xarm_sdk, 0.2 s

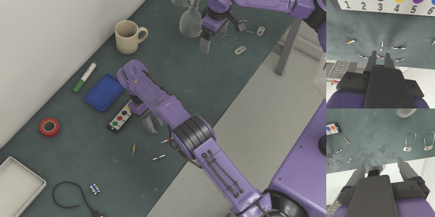R 526 -250 195, 0 0 -100, 0 -100 0, 94. L 543 44 41, -42 5 -91, -13 -99 0, 26. Camera 67 748 1546, 28 -44 -86, -82 -57 3
right.set_servo_cartesian([526.1, -249.8, 194.7, -180.0, 0.0, 0.0])
right.set_gripper_position(850)
left.set_servo_cartesian([542.8, 44.1, 41.0, 180.0, 25.1, -7.5])
left.set_gripper_position(231)

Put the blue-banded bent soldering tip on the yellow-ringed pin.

right.set_servo_cartesian([525.6, -249.5, 195.1, -180.0, 0.0, 0.0])
left.set_servo_cartesian([542.9, 44.1, 35.8, 179.9, 25.0, -7.5])
